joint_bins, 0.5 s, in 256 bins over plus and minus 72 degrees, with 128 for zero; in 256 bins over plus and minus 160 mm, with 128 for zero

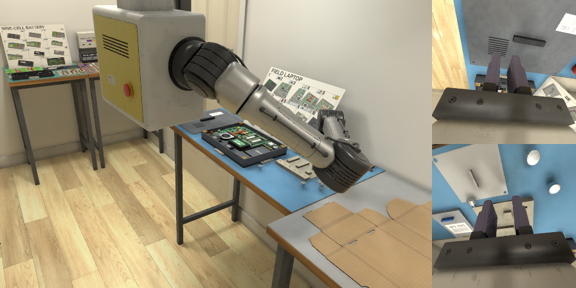R joints 42 46 -56 100 58 -91 140, 493 -282 55, 0 -1 -100, -99 11 0, 27. L joints 96 68 -122 111 83 -65 -51, 439 392 125, 0 0 -100, 100 -8 0, 15. Torso joints 377. Base. Camera -433 -840 624, 57 70 -44, 79 -62 3

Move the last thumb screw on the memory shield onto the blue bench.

137 119 126 105 129 131 118 74 128 128 128 128 128 128 128 41 127 128 128 128
